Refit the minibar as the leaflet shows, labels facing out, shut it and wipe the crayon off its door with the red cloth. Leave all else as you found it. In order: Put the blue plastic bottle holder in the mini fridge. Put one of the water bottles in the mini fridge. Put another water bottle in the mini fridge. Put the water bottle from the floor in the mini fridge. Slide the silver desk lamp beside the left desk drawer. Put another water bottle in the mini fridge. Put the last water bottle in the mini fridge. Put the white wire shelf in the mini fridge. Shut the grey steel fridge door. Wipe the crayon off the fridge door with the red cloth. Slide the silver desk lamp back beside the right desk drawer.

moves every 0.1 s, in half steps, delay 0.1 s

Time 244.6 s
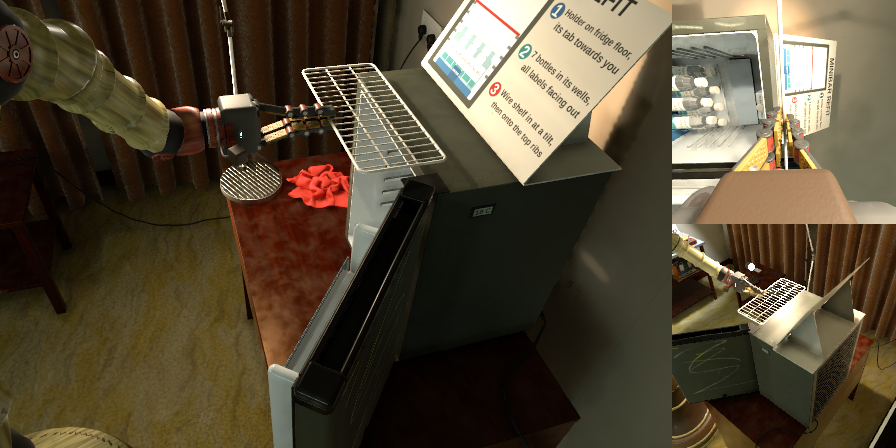C544 R496627450596501527501400500005e418553354

R433558485522500505500
R464586488530500507500
R485598489535500508500
R497604488537500508500
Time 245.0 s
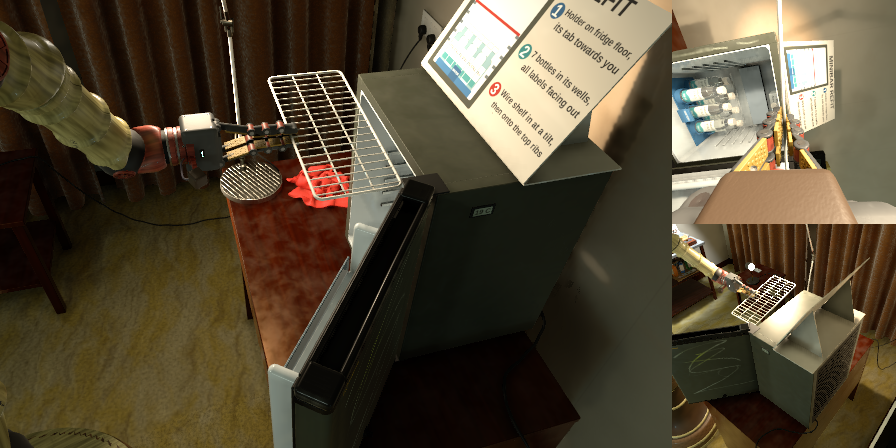C544 R485637448596501527505401486005e415557359

R497602486537500510500
R503596487535500510500
R516588488531500509500
R549560497522500505500
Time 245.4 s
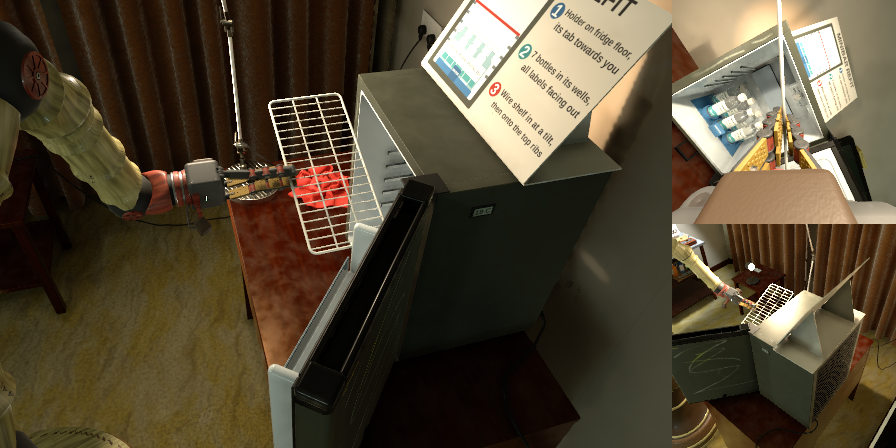C544 R485661446596501528512410459005e416572373

R575528505511500504500
R591504512
R590494514
R588492518
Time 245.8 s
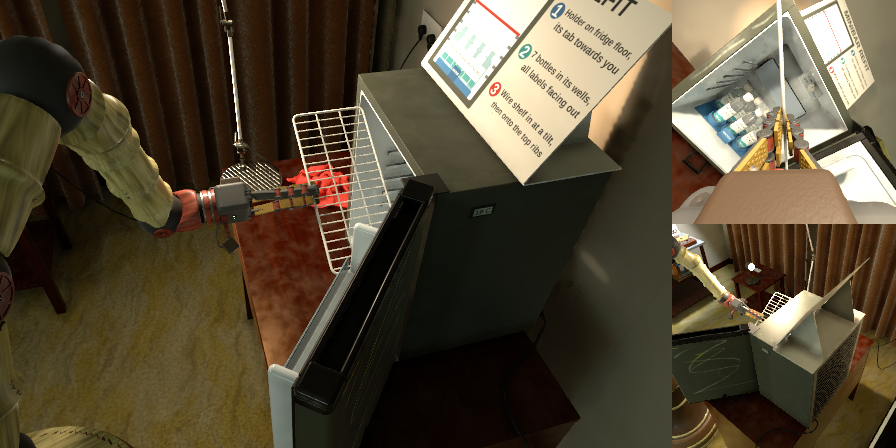C544 R500668448596501527515414452005e426576376

R585492521
R585492523
R587490523
R587484521500498498500
